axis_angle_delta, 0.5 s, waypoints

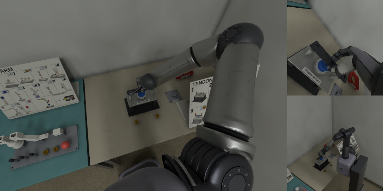R 494 -184 172, 0 -2 -100, 100 -10 0, 20, tips 13 24 104, 19 56 105, 5 56 105, -8 36 47. Base. Head -24 57. Camera 114 -30 743, 49 -22 -84, -41 -91 0

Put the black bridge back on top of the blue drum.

position: 0.0 0.0 -1.5; gripper: 0.5; thumb: 0.0 0.9 -0.2; index: 0.0 -0.4 -0.1; middle: 0.1 -0.5 -0.2; ring: 0.0 0.0 0.0
base: 0.0 0.0 0.0
head: 0.0 -0.1
